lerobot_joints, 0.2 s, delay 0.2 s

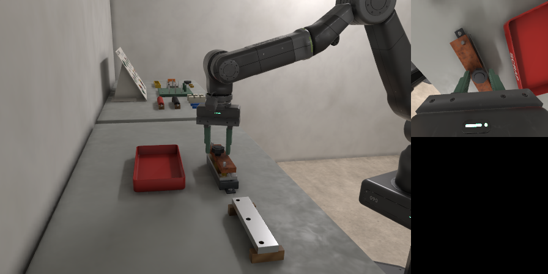R joints 17 48 59 0 74 110, 626 -247 78, -1 0 -100, 80 -61 -1, 43. Torso joints 346. Base. Camera 1056 480 391, -45 -84 -31, -88 47 2
{"j1.pos": 17.5, "j2.pos": 47.6, "j3.pos": 59.1, "j4.pos": 0.0, "j5.pos": 73.8, "j6.pos": 109.8, "grip.pos": 39, "t1.pos": 346.2, "forward.pos": 0.0, "left.pos": 0.0, "turn_left.pos": 0.0}

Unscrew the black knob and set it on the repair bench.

{"j1.pos": 17.6, "j2.pos": 47.3, "j3.pos": 59.5, "j4.pos": 0.1, "j5.pos": 73.2, "j6.pos": 109.7, "grip.pos": 18, "t1.pos": 346.2, "forward.pos": 0.0, "left.pos": 0.0, "turn_left.pos": 0.0}
